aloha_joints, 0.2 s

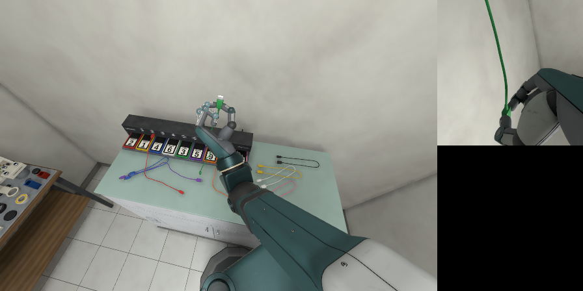R joints -86 1 138 -74 -111, 135 511 518, 61 59 53, -70 72 0, 5, tips 18 31 108, 18 57 109, 6 46 62. Torso joints 863. Base. Head 60 55. Camera -25 236 784, 29 50 -82, 87 -50 0
[-1.496, 0.017, 2.411, -1.300, -1.931, 0.05, 0.018, 0.031, 0.108, 0.018, 0.057, 0.109, 0.006, 0.046, 0.062, 0.863, 0.000, 0.000, 0.000, 1.049, 0.960]

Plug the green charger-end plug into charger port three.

[-1.499, 0.016, 2.411, -1.300, -1.932, 0.00, 0.019, 0.043, 0.102, 0.021, 0.045, 0.101, 0.006, 0.046, 0.062, 0.863, 0.008, 0.000, 0.081, 1.049, 0.960]
